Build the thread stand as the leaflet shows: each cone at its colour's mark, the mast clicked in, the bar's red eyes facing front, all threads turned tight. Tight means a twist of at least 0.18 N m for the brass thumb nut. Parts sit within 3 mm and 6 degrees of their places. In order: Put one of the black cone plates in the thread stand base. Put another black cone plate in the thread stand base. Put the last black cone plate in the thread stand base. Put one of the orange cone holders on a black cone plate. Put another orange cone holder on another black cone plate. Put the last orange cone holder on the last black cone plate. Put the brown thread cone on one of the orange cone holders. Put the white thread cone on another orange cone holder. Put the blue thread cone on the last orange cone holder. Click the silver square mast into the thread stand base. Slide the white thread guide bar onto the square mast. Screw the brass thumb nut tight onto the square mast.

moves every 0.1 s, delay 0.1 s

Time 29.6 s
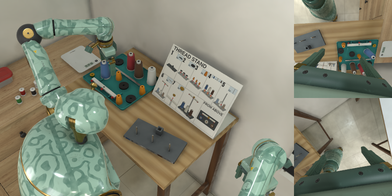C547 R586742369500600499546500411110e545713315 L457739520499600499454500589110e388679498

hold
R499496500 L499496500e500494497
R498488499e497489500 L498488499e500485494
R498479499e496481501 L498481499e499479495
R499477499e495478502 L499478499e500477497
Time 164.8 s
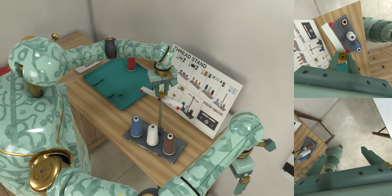C547 R561707365499600499528500404110e504675325 L517738476500600500402500479026e463710518

hold
L499500500500500500511
hold
hold
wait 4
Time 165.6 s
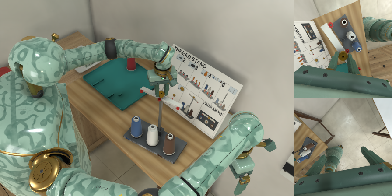C547 R560707365499600499528500404110e504675325 L517738476500600500402500479038e463710518

hold
L500500500500496500500
L500500500500478500500
L499499500500459500500
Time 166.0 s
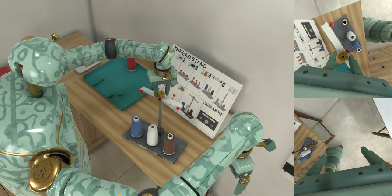C547 R560707365499600499528500404110e504675325 L517739475500600500406500465037e463709518

L499499500500450500500
L500499500500448500500
L500499500500448500500
L500499501500448499500
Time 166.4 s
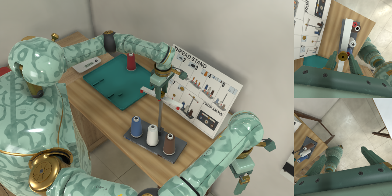C547 R560707365499600499528499404110e504675325 L517739475500600500457500410037e463701520

L499499501500449499500e498487504
L499499500500449500500
L500499500499449500500
L500498500500449500500
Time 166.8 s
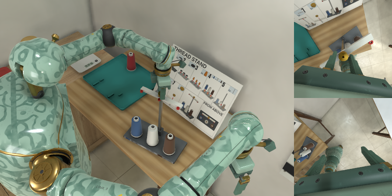C547 R560707365499600499528499404110e504675325 L517739476500600500524500403037e462696521

L499499500500449500500
L499499500500449500500
L500499500500449500500
L500499500500449500500
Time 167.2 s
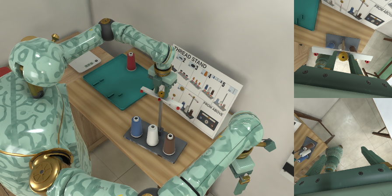C547 R560707365499600499528499404110e504675325 L517739476500600500590500457037e461687522

L500499500500449499500
L499499500500448499500
L499499500499449500500
L500499500499449500500
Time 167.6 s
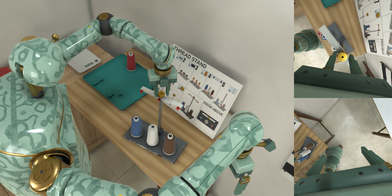C547 R560707365499600499528499404110e504675325 L516739476500600500597500525037e460682521

L500499500500449500500
L499499500500449500500
L499499500499449500500
L500499500499449500500
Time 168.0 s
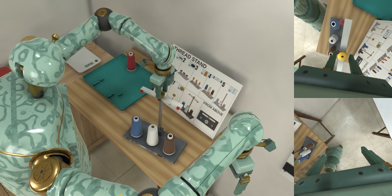C547 R560707365499600499528499404110e504675325 L516739475500600500551500586037e459675519

L500499500500449500500
L499499500500449500500
L500499500500449500500
L500499500499449500500e499489494
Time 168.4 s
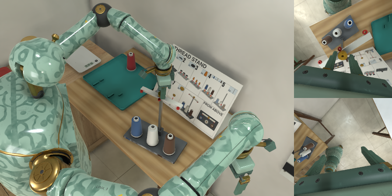C547 R560707365499600499528499404110e504675325 L517739476500600500467500594037e458666515

L499499500499448499500e499496499
L499500500500452499500e499499501
L499500500500470500500
hold
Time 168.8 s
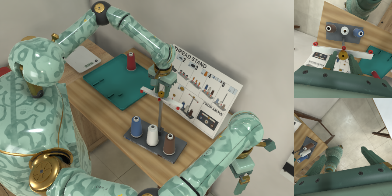C547 R560707365499600499528499404110e504675325 L517739476500600500418500557037e458665515

hold
hold
L500499500500500500493
hold
L499500501500500500493
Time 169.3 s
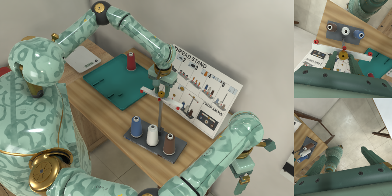C547 R560707365499600499528499404110e504675325 L517738476500600500416500554030e458665514

L499500501
L500500500500500500493
hold
L500500500500504500500
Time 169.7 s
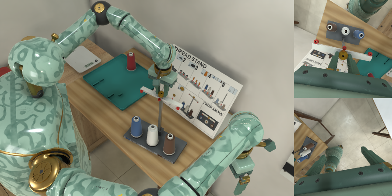C547 R560707365499600499528500404110e504675325 L517738476500600500416500554026e458665515

L499500500500522500504
L499500500500541500500
L499500500500550500500
L499500500500551500500
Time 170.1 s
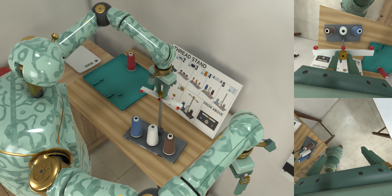C547 R561707365499600499528500404110e504675325 L517738475500600499446501584026e459670518

L499501501501551500500
L499501501501551500500
L498501501501551500500
L498501502501551501500
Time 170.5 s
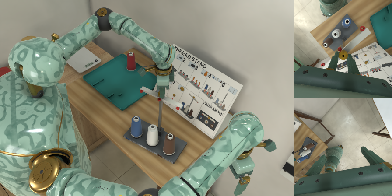C547 R560707364499600499528500404110e504675325 L517738475501600499511501599026e459676520

L498501502501552501500
L498501502501552500500
L499501503501551500500
L499501503501551500500
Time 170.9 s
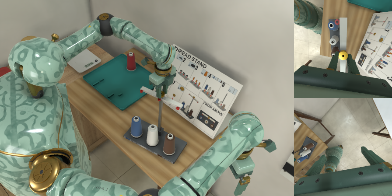C547 R561707364499600499528500404110e504675325 L517738475500600499584501555026e460685522

L499501503501552500500
L499502503501551500500
L500502503501551500500
L500502503501551500500
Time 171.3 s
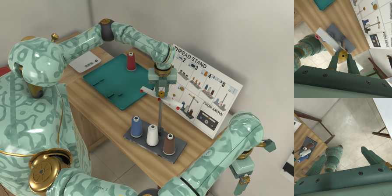C547 R560707364499600499528500404110e504675325 L516738475500600499598500479026e461692522

L500502503501552499500
L500502503501552499500
L501502503501551500500
L501502502500551500500
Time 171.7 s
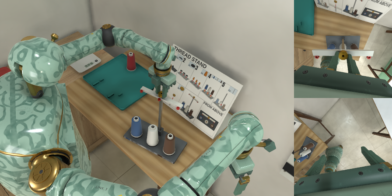C547 R560707364499600499528500404110e504675325 L516738475500600499554499416026e462698521

L501502502500551500500
L501502501500552500500e502521495
L501502501500551499500
L501502501500551499500e501510497
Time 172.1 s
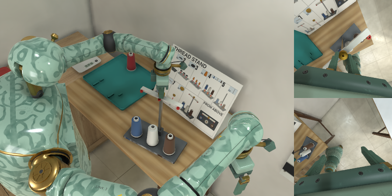C547 R560707365499600499528500404110e504675325 L516738476500600499479499402026e463706519

L501502500500552500500e500502499
L501502500500552500500e500500500
L500502500500552500500
L500502499500548500500
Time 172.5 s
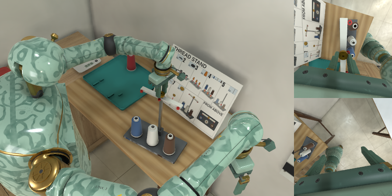C547 R560707365499600499528499404110e504675325 L516738476500600499416500445026e463707519

L500502499500530500500
hold
hold
hold
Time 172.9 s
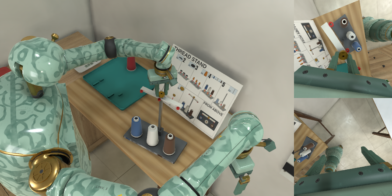C547 R560707365499600499528500404110e504675325 L517738476500600499402500479026e463709518

L499502499500500500511
hold
hold
hold
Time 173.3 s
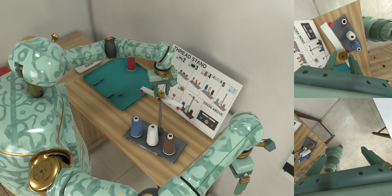C547 R560707365499600499528499404110e504675325 L517739476500600500402500479037e463709518

L499499499500488500500
L500500499500467500500
L500500501500453500500
L500499501500449500500
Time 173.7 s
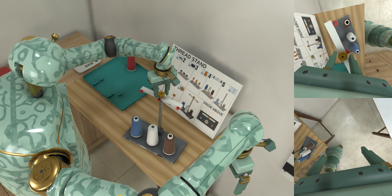C547 R560707365499600499528499404110e504675325 L517739476500600500414500449037e463705520

L500498500500448499500
L499499500500449499500
L499499500500449500500
L500499500500449500500
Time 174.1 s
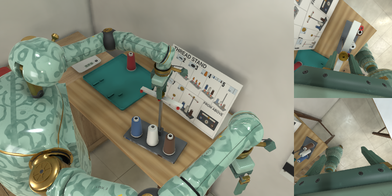C547 R560707365499600499528499404110e504675325 L516739476500600500475500403037e462697521

L500499500500448500500e499487501
L499499500500449500500
L499499500500449500500
L500499500500449500500
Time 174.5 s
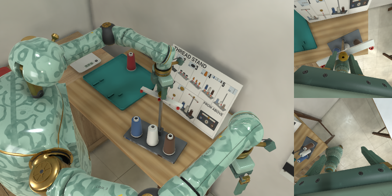C547 R560707365499600499528499404110e504675325 L517739476500600500543500410037e461693522

L500499500500449500500
L499499500500449499500
L499499500500449499500
L500499500499449500500
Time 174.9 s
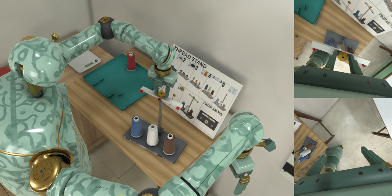C547 R560707365499600499528499404110e504675325 L517739476500600500594500466037e460686522

L500499500499448500500
L500499500500449500500
L499499500500449500500
L499499500499449500500
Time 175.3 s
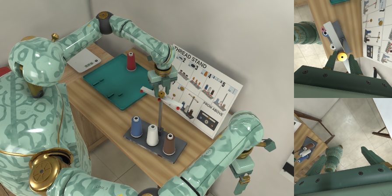C547 R560707365499600499528499404110e504675325 L517739476500600500586500551037e460677520

L500499500499449500500
L500499500500449500500
L499499500500449500500e498481492
L499499500500449500500
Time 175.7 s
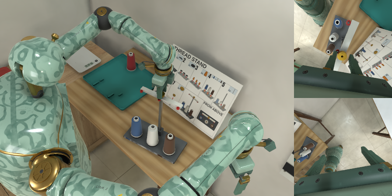C547 R560707365499600499528499404110e504675325 L517739476500600500524500597037e459670517

L500499500499449500500
L500499500499449500500e499491495
L499500500500449500500e499497499
L499500500500449500500e500500500
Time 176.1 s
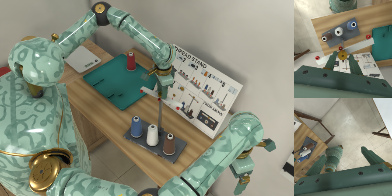C547 R560707365499600499528499404110e504675325 L517739476500600499449500586037e458665515

L499499500500460500500e500501501
L500499500500481499500
hold
L499500500500500500500
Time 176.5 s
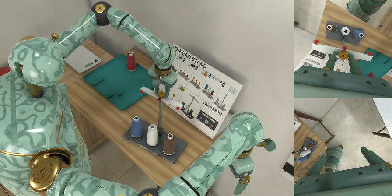C547 R560707365499600499528499404110e504675325 L517739476500600500416500554037e458666515

hold
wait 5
L500499499500500500493
hold
L499500500500500500493
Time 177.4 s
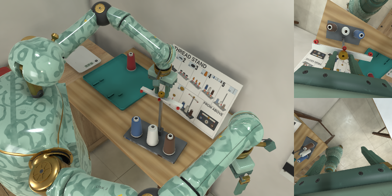C547 R560707365499600499528499404110e504675325 L517739475500600500416500554030e458665515

hold
L500500500500500500493
hold
L500500500500512500500
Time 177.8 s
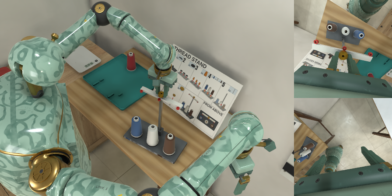C547 R560707365499600499528499404110e504675325 L516739476500600500416500554026e458666515

L500500500500533500504
L499500500500546500500
L499500500500551500500
L499500500501551500500
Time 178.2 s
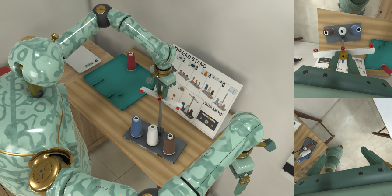C547 R561707365499600499528500404110e504675325 L517739475500600499454501589026e459672518

L499501500501551500500
L499501500501551500500
L499501501501551500500
L499501501501551501500
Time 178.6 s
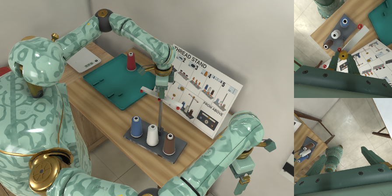C547 R560707364499600499528500404110e504675325 L517739475500600499530500595026e460679521

L498501501501551501500
L499501502500551500500
L499501502500551500500
L499501502501551500500
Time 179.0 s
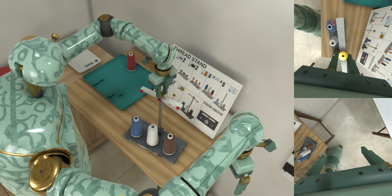C547 R561707364499600499528500404110e504675325 L517739475500600499584500555026e460684521

L499501502501551500500
L499502502501552500500
L500502502500552500500
L500502502500552500500
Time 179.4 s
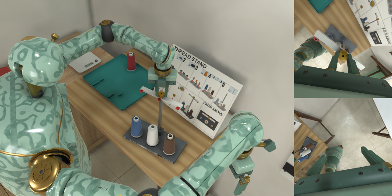C547 R560707364499600499528500404110e504675325 L516738475500600499595500470026e461693522

L500502502501551500500
L500502502501551500500
L500502501500552500500
L500502501500552500500
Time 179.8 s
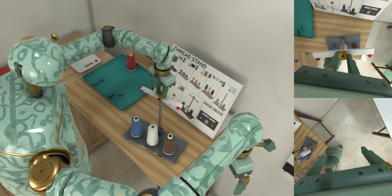C547 R560707364499600499528500404110e504675325 L516738475500600499555500416026e462698521

L501502501500551500500e502521495
L501502500500551500500
L501502500500551500500e501512497
L501502500500552500500e499505500
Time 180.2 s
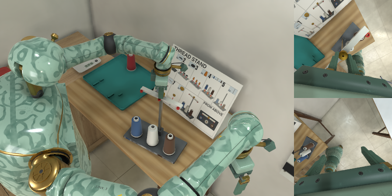C547 R560707365499600499528500404110e504675325 L516738476500600500470500405026e463706519

L500502499500552500500e499503500
L500502499499551500500
L500502499499551500500
L500502499500540500500
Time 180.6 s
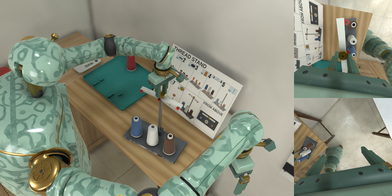C547 R560707365499600499528499404110e504675325 L516738476500600500417500445026e463707519

L500502498500519500500
L499502498500505500500
hold
hold
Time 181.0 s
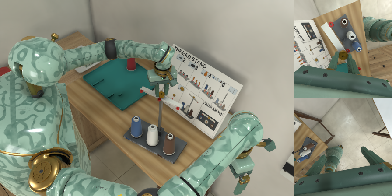C547 R560707365499600499528499404110e504675325 L517738476500600500402500479026e463710517

L499502498500500500511
hold
hold
hold
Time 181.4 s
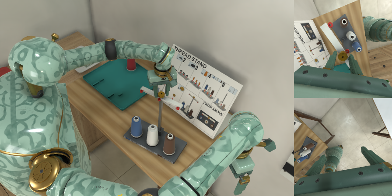C547 R560707365499600499528500404110e504675325 L517739476500600500402500479037e463711517

L499499500500488500500
L500500500500467500500
L500500500500453500500
L500499500500449500500
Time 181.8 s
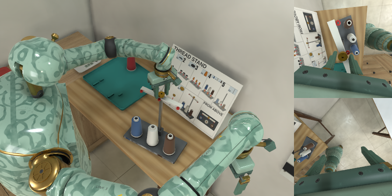C547 R560707365499600499528499404110e504675325 L517739475500600500414500449037e463708518

L499499500500448500500
L499499500500449499500
L500499501500449499500
L500499501499449500500
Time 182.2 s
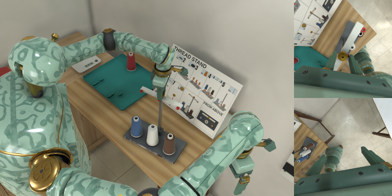C547 R560707365499600499528499404110e504675325 L517739475500600500485500401037e462699521

L500499500499449500500
L499499500500449500500
L499499500500448500500
L500499500500449500500
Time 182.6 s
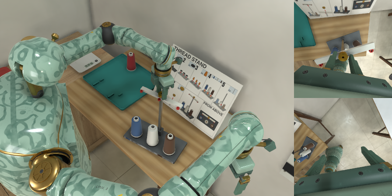C547 R560707365499600499528499404110e504675325 L516739475500600499559500420037e461691522

L500499500500449500500
L499499500500449500500
L499499500500449500500
L500499500500449500500
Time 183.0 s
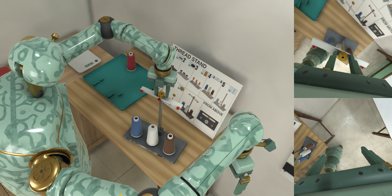C547 R560707365499600499528499404110e504675325 L517739476500600500597500475037e461686522

L500499500500448500500
L500499500500449500500
L499499500500449499500
L499499500500449499500
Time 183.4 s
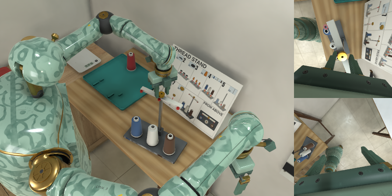C547 R560707365499600499528499404110e504675325 L517739476500600500586500551037e460679520

L499499500499449500500
L500499500499449500500
L500499500499449500500
L500499500500449500500
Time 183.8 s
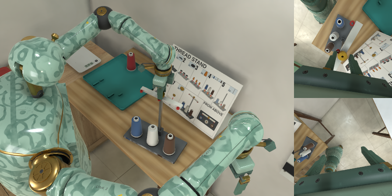C547 R560707365499600499528499404110e504675325 L517739475500600500524500597037e459672518

L499499500500449500500e498481490
L499499500499449500500e498486493
L499499500499449500500e499495498
L500499500500449500500e500499499
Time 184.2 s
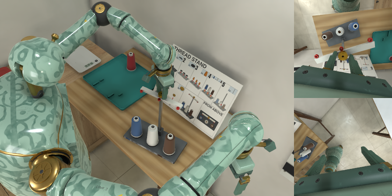C547 R560707364499600499528500404110e504675325 L516739475500600499441500580037e458665515

L500499500500460500500e500500500
L500499500500481500500
hold
L499500500
